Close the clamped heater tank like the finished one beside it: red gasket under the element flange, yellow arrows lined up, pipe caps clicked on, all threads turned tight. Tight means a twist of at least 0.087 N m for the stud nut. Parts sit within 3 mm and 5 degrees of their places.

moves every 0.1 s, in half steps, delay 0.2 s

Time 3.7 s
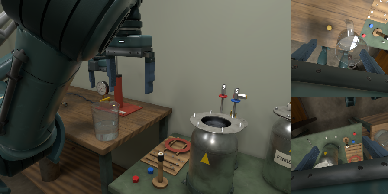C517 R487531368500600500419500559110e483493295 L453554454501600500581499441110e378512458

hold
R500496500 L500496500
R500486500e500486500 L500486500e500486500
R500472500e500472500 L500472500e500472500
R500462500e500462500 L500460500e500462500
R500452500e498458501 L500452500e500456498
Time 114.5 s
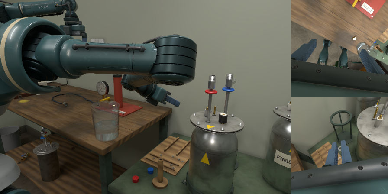C517 R533560426581551529534500406010e512512344 L414518490501600500594499467110e341476472

R558502440500530500500e491490477
R540522463500524500500
R520530484500514498500
R505522495499506498500
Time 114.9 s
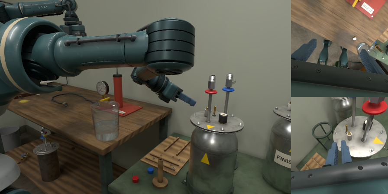C517 R544557412585552510512500401010e509505336 L414518490501600500594499467110e341476472

hold
hold
R500500502
hold
hold
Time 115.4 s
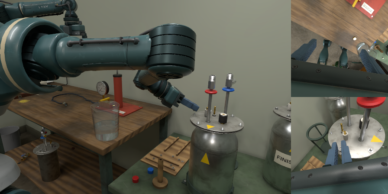C517 R546560411586551506507500400010e510507338 L414518490501600500594499467110e341476472

R501508502
R503516503
R504522501
R502522500
R499518498500500502500
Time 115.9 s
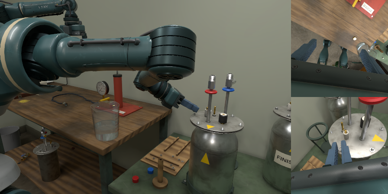C517 R546562412586551506507500400010e511508339 L414518490501600500594499467110e341476472

hold
hold
R499504498
R500492498
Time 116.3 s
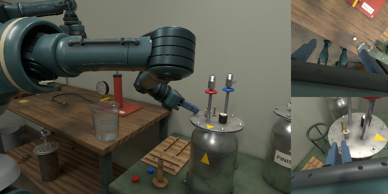C517 R546563412587549506507501400010e511508340 L414518490501600500594499467110e341476472

R500482500
R500474500
R498484500
R500494500
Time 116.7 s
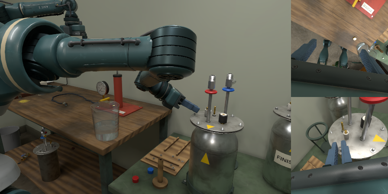C517 R546561412585552506507500400010e511508339 L415518490501600500594499467110e341476472

hold
hold
R500508500
R500514498
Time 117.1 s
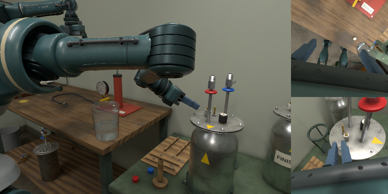C517 R546559412586551506507500400010e510507338 L414518490501600500594499467110e341476472

R500518498
R500518500
R500518500
R500518500
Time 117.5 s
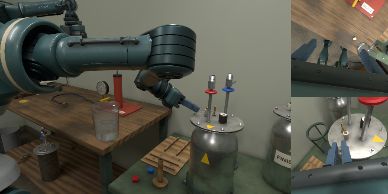C517 R546562411586551506507500400010e511507339 L414518490501600500594499467110e341476472

R500514500
hold
hold
R502500500500500500510
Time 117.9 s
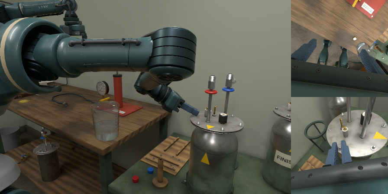C517 R546565411586551506507500400010e511508340 L414518490501600500594499467110e341476472

R502500500500500500508
hold
hold
R500498500
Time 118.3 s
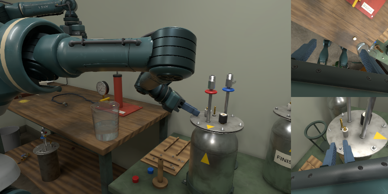C517 R547565411586551506507500400018e511508340 L414518490501600500594499467110e341476472

R500482500
R499468506500502502500
R489466528500504502500
R480478555499506504504
